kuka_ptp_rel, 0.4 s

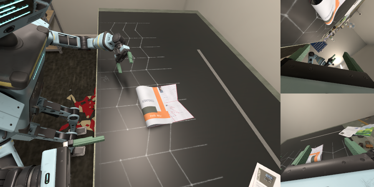R joints 45 44 43 137 -117 83 13, 447 -447 378, 98 11 -14, 10 -99 -7, 110. L joints 72 35 -32 93 109 -65 68, 562 102 187, 10 -96 -27, 55 -17 82, 110. Torso joints 392. Camera 499 -500 738, 17 57 -81, 98 -18 9

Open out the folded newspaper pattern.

L: PTP_REL {A1 1.96, A2 -5.10, A3 0.57, A4 -10.91, A5 -4.49, A6 -2.50, A7 -29.73}
